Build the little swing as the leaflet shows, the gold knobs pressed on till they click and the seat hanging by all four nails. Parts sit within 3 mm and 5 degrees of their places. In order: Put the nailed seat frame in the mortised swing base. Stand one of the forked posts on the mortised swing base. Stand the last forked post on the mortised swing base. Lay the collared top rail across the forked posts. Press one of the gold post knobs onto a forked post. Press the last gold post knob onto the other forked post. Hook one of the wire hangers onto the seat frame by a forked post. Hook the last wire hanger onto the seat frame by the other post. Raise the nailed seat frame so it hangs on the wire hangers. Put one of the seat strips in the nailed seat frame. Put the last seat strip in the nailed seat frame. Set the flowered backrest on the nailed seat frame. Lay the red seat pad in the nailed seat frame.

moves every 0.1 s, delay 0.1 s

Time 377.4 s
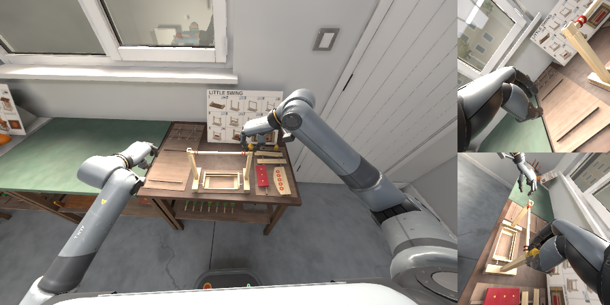C548 R519603347499600504407497537012t517530623i524557624m506559625r486543556e598592279 L421618349490592539476535410030t517477624i526430625m506430625r487460566e398613226

hold
hold
Rt502519494i500493497m500486492
R500503500t503526490i499489495m500483490
R500506500t503527490
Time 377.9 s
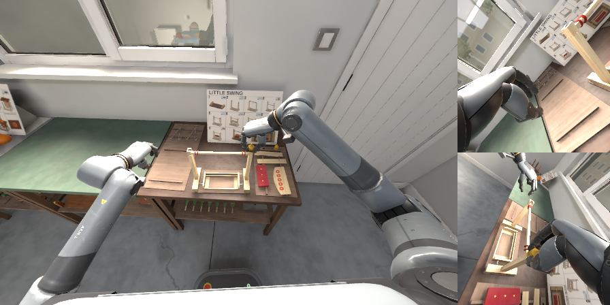C548 R519603347498600504407497537011t517530623i524556624m506559624r486543556e598592278 L421618349490592539476535410030t517477624i526430625m506430625r487460566e398613226

R500507500
R501509500m500482490
hold
R501510500
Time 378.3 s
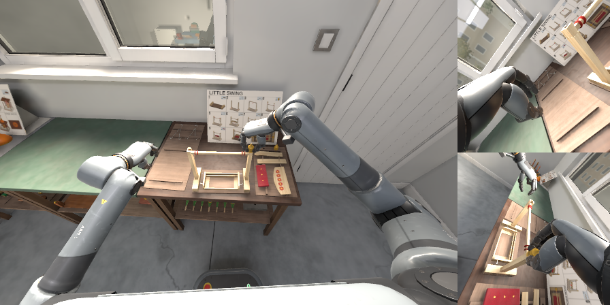C548 R519604347498600505407496537011t517530623i524556624m506559624r486543556e598593279 L421618349490592539476536410030t517477624i526430625m506430625r487460566e399613227

R501510500
hold
R501511500t503527489i499488495m500485493
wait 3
R500501502500500500500
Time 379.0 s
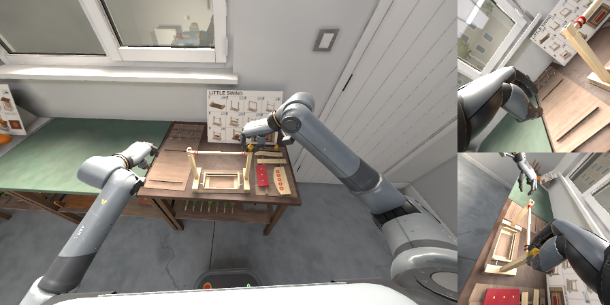C548 R519604347498600505407496537010t517531622i524556624m506559624r486543556e598593279 L421618349490592539476536410030t517477624i526430625m506430625r487460566e399613227

hold
hold
hold
hold
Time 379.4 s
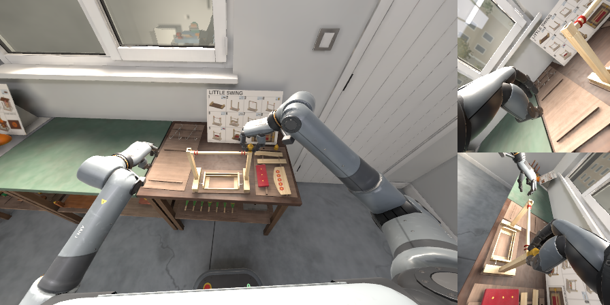C548 R519604347498600506407496537010t517531622i524556624m506559625r486543556e598593278 L421618349490592539476535410030t517477624i526430625m506430625r487460566e398613226

hold
hold
R500500500
R500500500
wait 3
Rt501514496i499494498m500492497
Rt500501500i500499500m500499500
Rt500499500i500501500m500501500
Rt500499500i500502500m500502500
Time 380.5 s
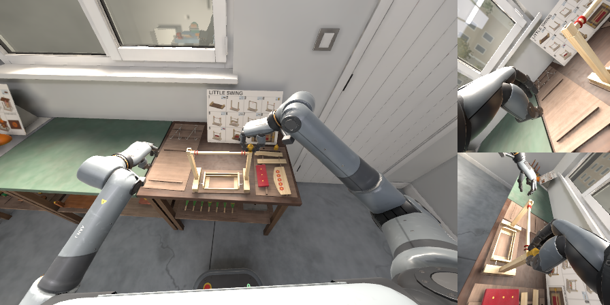C548 R519604347498600505407496537013t517529623i524557624m506560625r486543556e598593278 L421618349490592539476535410030t517477624i526430625m506430625r487460566e398613226

Rt500499500i500502500m500502500
Rt500498500i500503500m500503500
Rt500491500i501512500m500511499r500499504
Rt500490500i501514500m500512499r500499505
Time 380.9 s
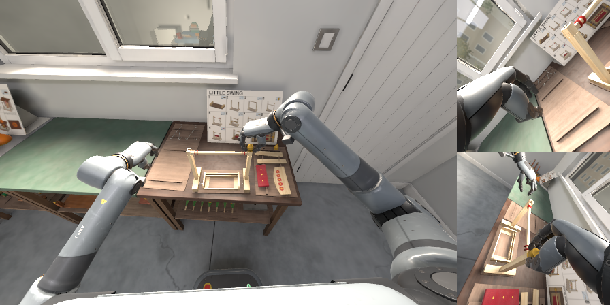C548 R519604347498600505407496537022t517526623i525563624m506565625r487542557e598593278 L421618349490592539476535410030t517477624i526430625m506430625r487460566e398613226

Rt500494501i501509501m500507500r500500506
Rt500500501r500499505
Rr500499505
Rt500502500
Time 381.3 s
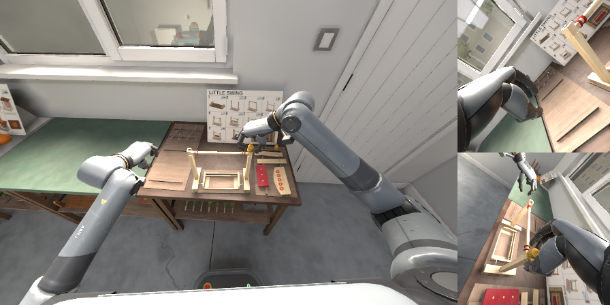C548 R519604347498600505407496537035t517521624i526572625m506573625r487541564e598593278 L421618349490592539476535410030t517477624i526430625m506430625r487460566e398613226

hold
hold
R500497500499500500500
R501491499
R505481502499502500500
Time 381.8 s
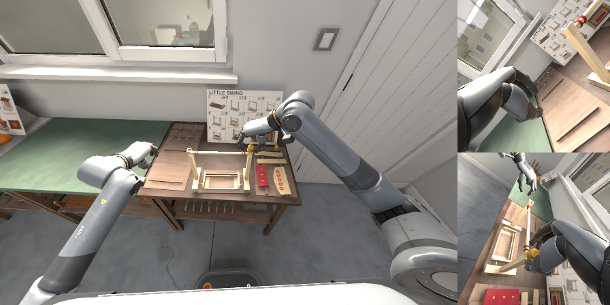C548 R519602347498600504407497537034t517521624i526572625m506573625r487541566e598592279 L421618349490592539476535410030t517477624i526430625m506430625r487460566e398613226

R510471508499504500500
R519479519499507500500
R531501532499509500500
R538521539499510500500
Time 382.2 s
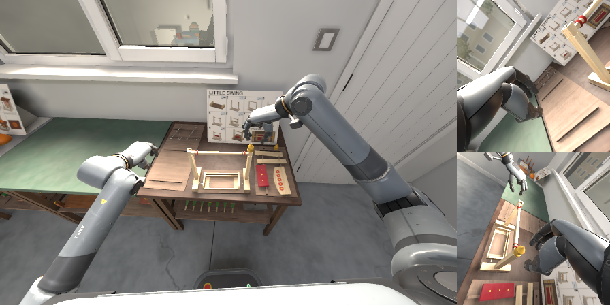C548 R527595355498600503411497546034t517521624i526572625m506573625r487541566e599588282 L421618349490592539476536410030t517477624i526430625m506430625r487460566e399613227

R537532539500510500500
R534538537500510500500
R531541535500509500500
R530542534500509500500
